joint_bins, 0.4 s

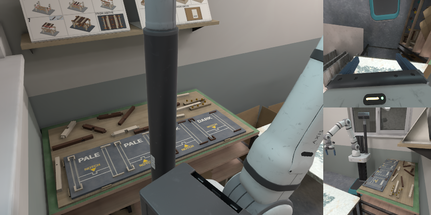R joints 20 11 114 0 55 -21, 471 -153 299, 0 0 -100, 0 100 0, 110. Torso joints 548. Base. Camera -293 -117 751, 54 67 -51, 78 -63 -1

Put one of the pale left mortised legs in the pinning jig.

128 127 129 128 128 128 255 128 134 128 128
